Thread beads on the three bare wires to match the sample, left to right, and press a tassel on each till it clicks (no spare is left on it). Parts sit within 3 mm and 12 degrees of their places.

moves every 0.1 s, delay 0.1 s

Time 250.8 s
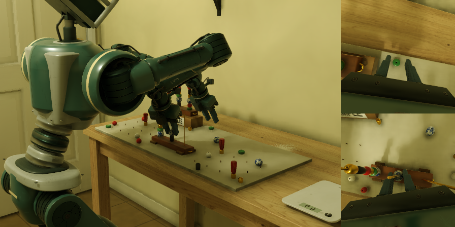C516 R502633661525587543586500449025e533546592 L544635717539587531563500423039e452566697

L500515501
L500515500
L500513500
L500509500
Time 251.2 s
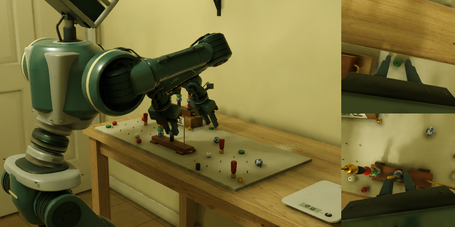C516 R502633661525587543586500449025e533546592 L545641717539587532563500423039e453570695

hold
hold
hold
R500500500500500500517 L500500500500500500480
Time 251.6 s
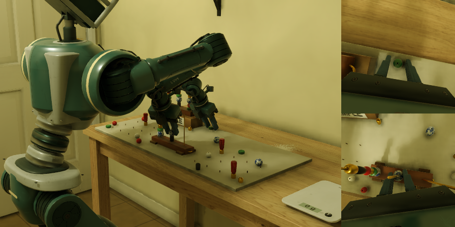C516 R502633661525587543586500449025e533546592 L545643717539587532563500423039e453571695

hold
hold
hold
hold
